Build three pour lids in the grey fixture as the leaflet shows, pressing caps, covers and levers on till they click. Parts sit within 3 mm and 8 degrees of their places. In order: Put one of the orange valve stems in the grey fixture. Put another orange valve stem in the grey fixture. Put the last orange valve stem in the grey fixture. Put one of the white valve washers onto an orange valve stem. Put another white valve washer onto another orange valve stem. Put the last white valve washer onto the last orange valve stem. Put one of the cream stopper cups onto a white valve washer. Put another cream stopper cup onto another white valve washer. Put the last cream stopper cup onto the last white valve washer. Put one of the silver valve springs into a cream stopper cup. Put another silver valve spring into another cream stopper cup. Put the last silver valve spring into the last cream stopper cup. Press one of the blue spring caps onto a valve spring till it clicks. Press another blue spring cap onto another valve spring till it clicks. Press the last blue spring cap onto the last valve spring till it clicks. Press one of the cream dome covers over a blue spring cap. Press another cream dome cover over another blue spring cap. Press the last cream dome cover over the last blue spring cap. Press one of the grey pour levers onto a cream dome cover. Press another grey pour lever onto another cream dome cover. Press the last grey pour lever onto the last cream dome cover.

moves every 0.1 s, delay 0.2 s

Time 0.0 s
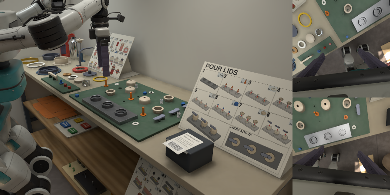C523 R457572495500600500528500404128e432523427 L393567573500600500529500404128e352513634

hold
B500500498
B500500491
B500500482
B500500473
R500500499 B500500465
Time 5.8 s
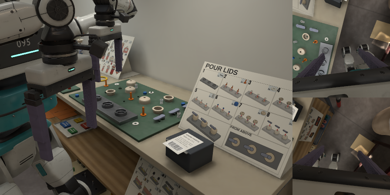C523 R461572366500600500457500410128e393523332 L466567467500600500457500410128e478513537

B507501580
B507501582
B507500583
B507500583
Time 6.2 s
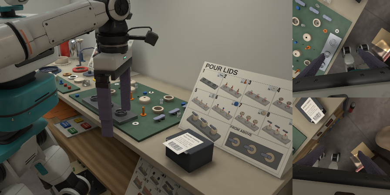C523 R483572389500600500480500402128e425523339 L464567488500600500480500402128e460513559

B508501583
B508501583
B507500582
B507500580
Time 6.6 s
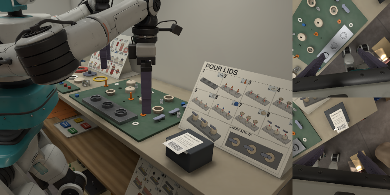C523 R500572418500600500505500400128e457523355 L457567509500600500505500400128e434513577

B507501578
B507501575
B506500572
B506500568
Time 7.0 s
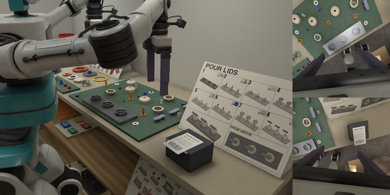C523 R509572449500600500529500404128e482523378 L445567527500600500529500404128e407513587

B506500563
B505501558
B504501553
B504500548
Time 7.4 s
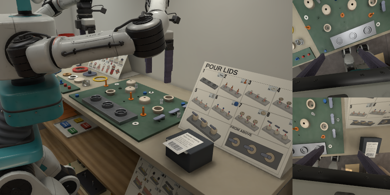C523 R511572476500600500548500412128e499523402 L432567539500600500548500412128e382513590

B504500542
R501500499 L501500499 B504500536
B503500529
B502500523
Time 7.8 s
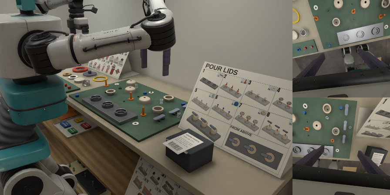C523 R508572495500600500560500420128e508523420 L422567546500600500560500420128e363513590

R500500499 B501500516
R500500499 L501500500 B501500509
hold
hold
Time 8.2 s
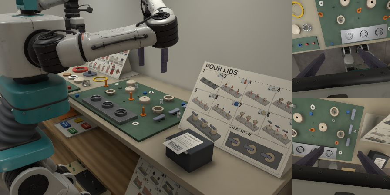C523 R506572503500600500565500424128e511523430 L417567548500600500565500424128e355513588

hold
R500500500
hold
hold
R498507500500499500460 L503505507500501500460
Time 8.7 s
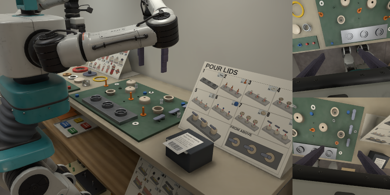C523 R507572503500600500565500424128e511523430 L417567548500600500565500424128e355513588

R496515501500498500460 L506512515500502500460
R494524501500495500460 L509519524500503500460
R492531501500493500500 L512524530500505500500
R490538502500491500500 L515529536500506500500
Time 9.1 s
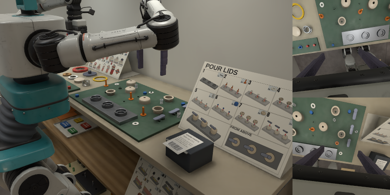C523 R505576503500600500567500425128e512525430 L419571553500600500563500423128e354515589

R489543502500489500460 L516532540501507499460
R489545502500488500460 L517533541501508499460
R489543502501488500460 L517532541501508499460e505512502
R490538502501489500476 L517532541501509499460e506511502
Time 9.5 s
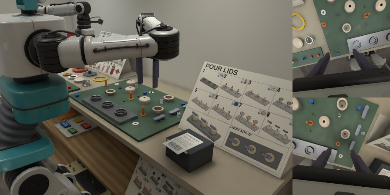C523 R502591504500600499575499434073e513532430 L424582566499600499557500418088e354523590

R492532501500492500500 L517532541501509499460e509513502
R494524501500495500500 L517533541501508499468e513511501
R496516501500497501500 L517532541502508499500
R498508500500498501500 L516528537502507499500
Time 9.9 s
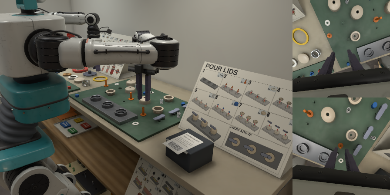C523 R497610504500600499585499448028e513540431 L433598586499600499544499410047e357529591

R499502500 L514525532501505499500
L511519524501504499500
L508512516501503499500
L505506508
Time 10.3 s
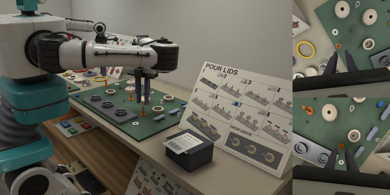C523 R496613505500600500587500450028e512542431 L439610601499600499536499407029e364534591

hold
hold
hold
R501506500
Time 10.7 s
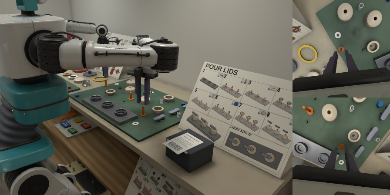C523 R496613505500600500587500450028e512542431 L440613604500600500534500406029e367536591

R501513500
R501518500 L500500501
R501519501e499506501
R500517501e499505501
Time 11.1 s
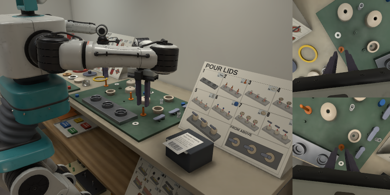C523 R496615505500600500587500450028e512543431 L440613604500600500534500406029e367536591

R500513500501500499500e500502499
Re500502499
hold
R500500500
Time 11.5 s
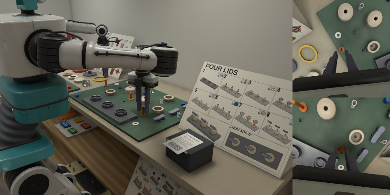C523 R497623505500600500587500450028e512546432 L440613604500600500534500406029e367535591

hold
R501500500500500500478
hold
hold
